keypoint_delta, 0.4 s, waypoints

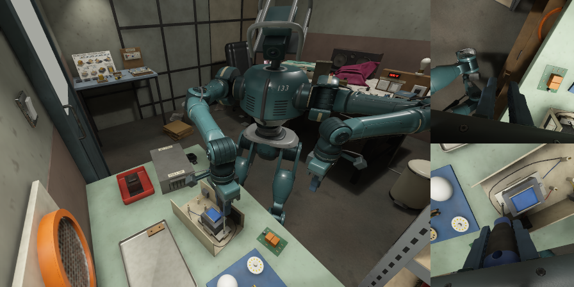R 8 496 392, 1 100 0, -47 1 88, 32. L 314 490 464, 0 100 0, -72 0 -69, 18. Base. Camera 662, -2 56 83, 100 3 0

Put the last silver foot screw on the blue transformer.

R498503501469500528536500472 L500500500 B500500500
